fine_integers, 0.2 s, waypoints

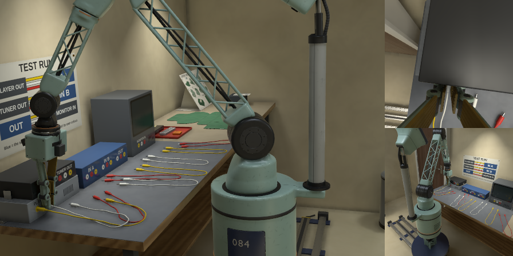R 253 -650 853, 0 -11 -99, -100 2 0, 11. Base. Camera 1545 311 1434, -92 -31 -23, -31 95 -5
25313,-65048,85270,21387,-21928,1182,1061,0,0,0

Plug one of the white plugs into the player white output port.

25276,-64875,85299,21328,-22041,1134,2189,-50,-2,2
